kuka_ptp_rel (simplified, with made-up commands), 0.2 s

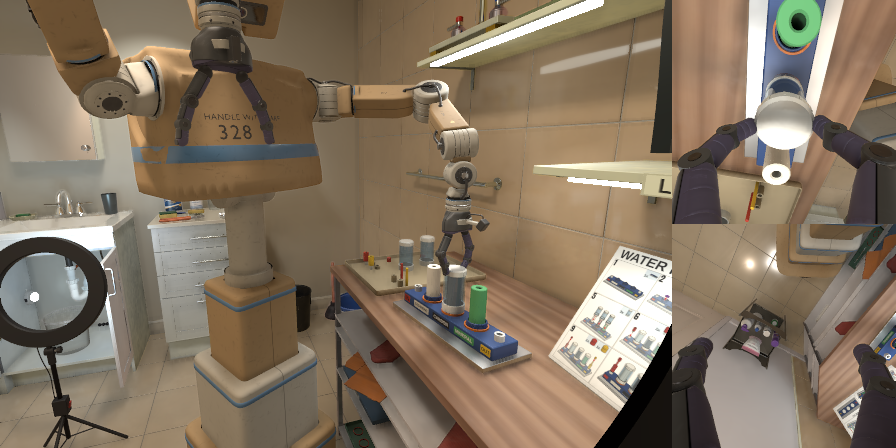R joints 134 27 -95 120 -84 42 93, 293 -187 1301, 0 0 -100, 0 100 0, 126, tips 0 -74 146, 0 74 147. L joints 93 37 -128 85 -54 5 -145, 411 352 971, 0 0 -100, -23 -97 0, 48, tips 0 33 146, 0 -31 146. Torso joints 685. Base. Camera 815 -481 1286, -69 69 -22, 71 70 -2

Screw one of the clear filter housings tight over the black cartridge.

L: PTP_REL {A1 1.51, A2 -1.25, A3 -3.53, A4 -0.18, A5 2.42, A6 1.99, A7 -17.23}
L: GRIP(32.8)
